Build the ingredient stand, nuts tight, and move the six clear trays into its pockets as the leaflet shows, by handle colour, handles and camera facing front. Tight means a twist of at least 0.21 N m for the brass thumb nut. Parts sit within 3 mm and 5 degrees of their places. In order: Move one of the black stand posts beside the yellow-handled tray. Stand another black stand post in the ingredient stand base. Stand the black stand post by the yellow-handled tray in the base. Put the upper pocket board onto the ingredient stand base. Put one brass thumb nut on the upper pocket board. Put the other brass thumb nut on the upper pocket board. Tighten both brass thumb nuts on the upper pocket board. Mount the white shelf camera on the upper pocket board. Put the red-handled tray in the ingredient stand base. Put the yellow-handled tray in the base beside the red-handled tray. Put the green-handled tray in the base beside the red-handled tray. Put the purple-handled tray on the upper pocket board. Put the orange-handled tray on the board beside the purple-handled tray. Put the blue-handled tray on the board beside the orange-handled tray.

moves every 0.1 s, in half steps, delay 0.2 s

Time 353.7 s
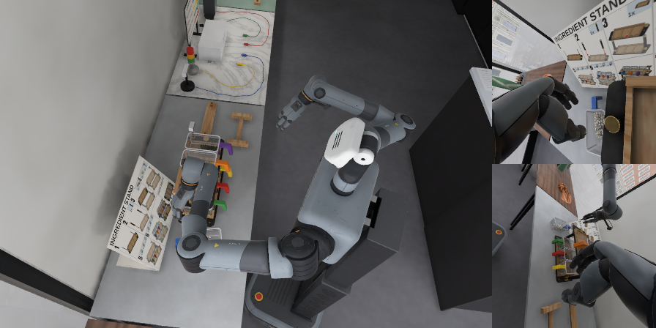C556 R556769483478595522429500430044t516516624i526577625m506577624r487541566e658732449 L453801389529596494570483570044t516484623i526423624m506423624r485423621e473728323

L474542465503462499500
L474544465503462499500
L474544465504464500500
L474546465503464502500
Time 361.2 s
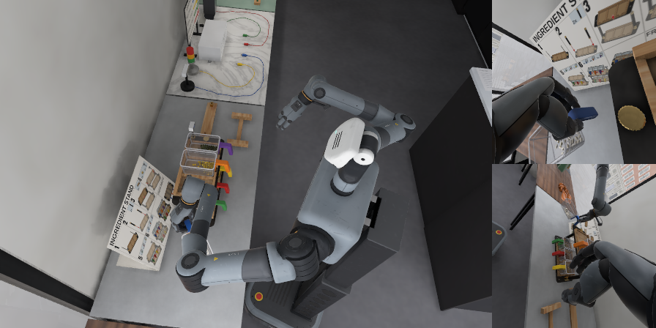C556 R556769483478595522429500430044t516516624i526577625m506577624r487541566e658732449 L455809383529595487591477534018t516472623i525438624m506438625r486439620e474729311

L531466515499538497500
L532466516498536499500
L532466516498536499500
L532468516498536499500
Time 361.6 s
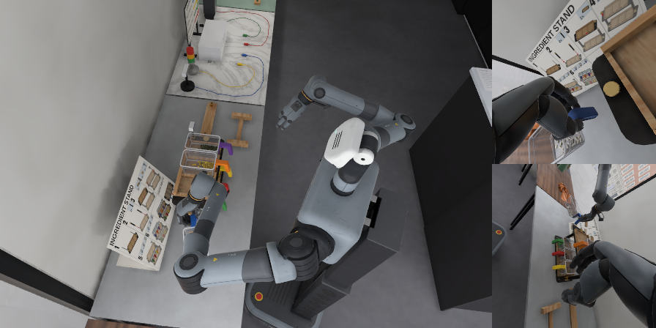C556 R556769483478595522429500430044t516516624i526577625m506577624r487541566e658732449 L461802385525595479597477511018t516473623i525438624m506438625r486439620e473725310

L532468516500536500500e496474500
L534468517500538500500
L534470517498538499500
L533472519498536499500
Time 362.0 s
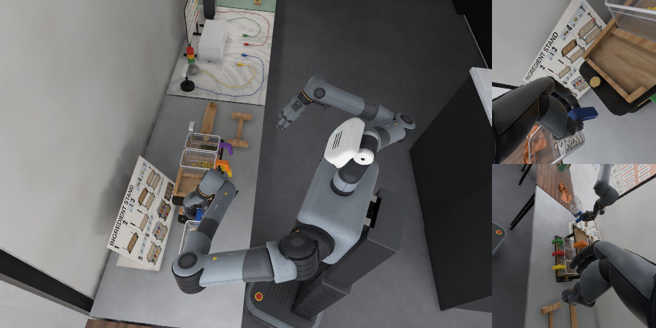C556 R556769483478595522429500430044t516516624i526577625m506577624r487541566e658732449 L468795389518595473596477483018t516472623i525438624m506438625r486439620e472720309

L532472521498536499500
L534472522500536500500
L534474522500538500500
L534476522499538502500
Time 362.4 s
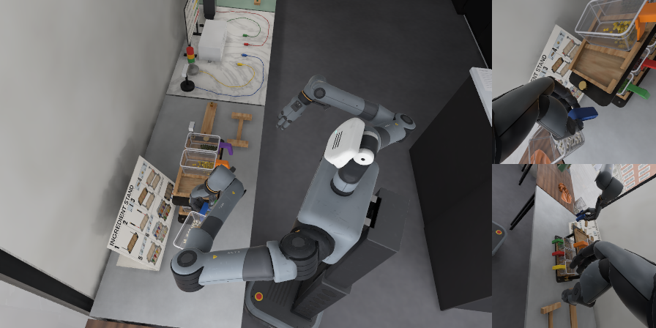C556 R556769483478595522429500430044t516516624i526577625m506577624r487541566e658732449 L475789393510594469587477457018t516472623i525438624m506438625r486439620e472717310

L533480523497536501500t507462483m500514492r500505499
L532482525498536499500
L533484528500538500500e498486515
L531486527500538500500e498486515
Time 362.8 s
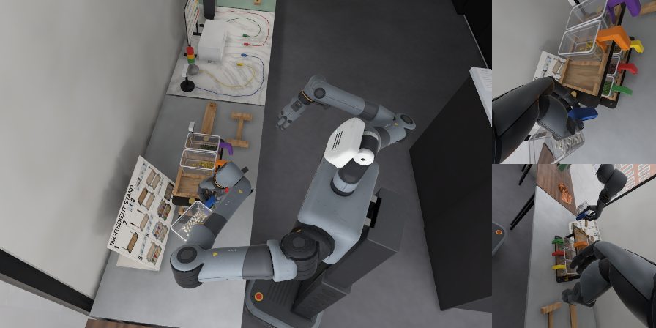C556 R556769483478595522429500430044t516516624i526577625m506577624r487541566e658732449 L482785398500594467571476434018t517473623i525438624m506439624r486440621e471715312

L530490528500536500500e498490515
L529492530499536502500
L526494531499536502500
L525496533500536500500
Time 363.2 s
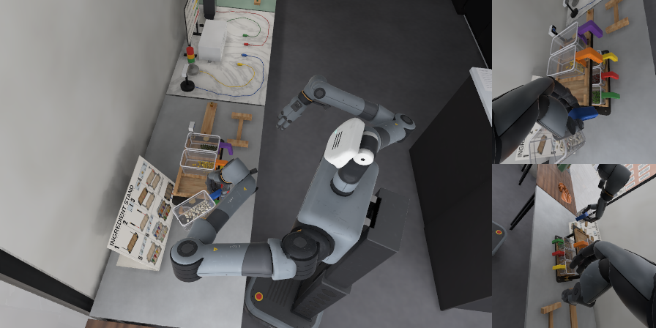C556 R556769483478595522429500430044t516516624i526577625m506577624r487541566e658733450 L488783405490594468550477417018t517473623i525438624m506439624r486440621e471713316

L523500532500536500500
L521502532500538500500r500505498
L518506533500538500500
L513508533501536503500
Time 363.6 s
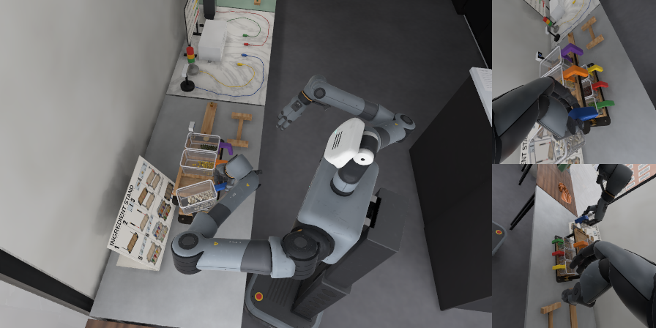C556 R556769483478595522429500430044t516516624i526577625m506577624r487541566e658732450 L493783412482594472524476406018t517473623i525438624m506439624r486440621e471713321

L508512530501534503500e502494522
L501514526500532500500
L496512519500524500500
L491512508502514501500
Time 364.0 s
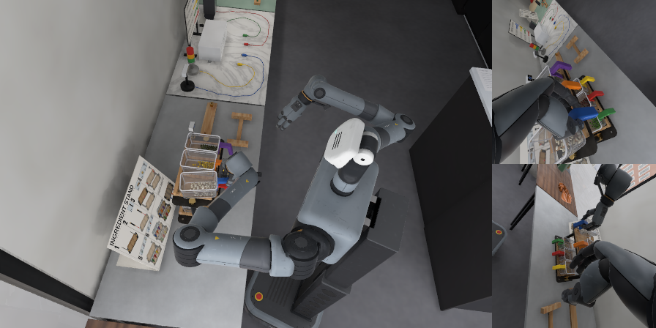C556 R556769483478595522429500430044t516516624i526577625m506577624r487541566e658733450 L494785419475594477499476403018t517473623i525438624m506439624r486440621e471713325

L491508504502506501500
hold
hold
hold
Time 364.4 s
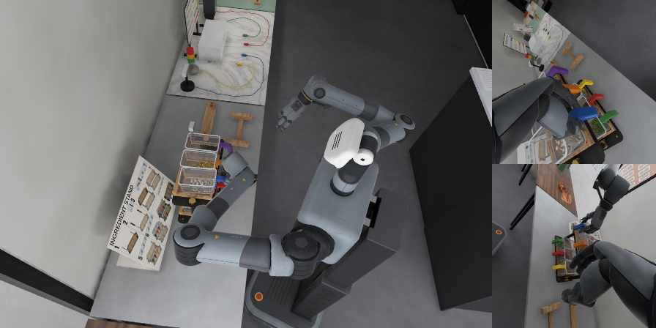C556 R556769483478595522429500430044t516516624i526577625m506577624r487541566e658733450 L493787421473594480492477403018t517473623i525438624m506439624r486440621e471713325

hold
Lt504462483
hold
L498500499501502503500
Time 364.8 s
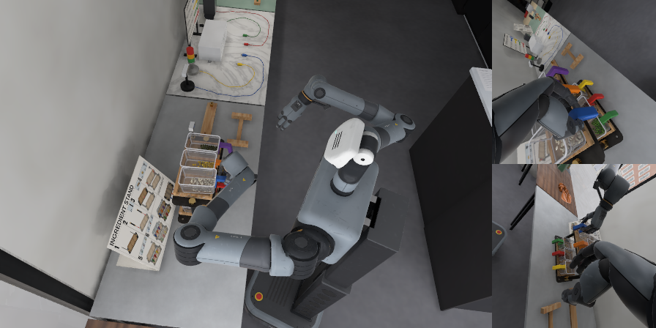C556 R556769483478595522429500430044t516516624i526577625m506577624r487541566e658733450 L493787421473594480493477403018t517473623i525438624m506439624r486440621e471713325

L497504498502504504500
L495508497505506503500
L493508496506506501500
L493506496506506501500
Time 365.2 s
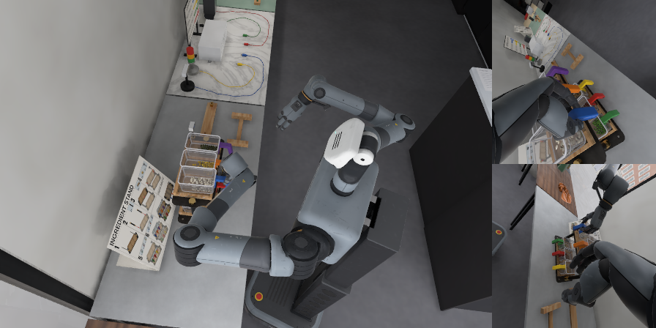C556 R556769483478595522429500430044t516516624i526577625m506577624r487541566e658733450 L492788420471594482490479403018t516473623i525438624m506439624r486440621e471714324

L497504498
L498502499
hold
hold
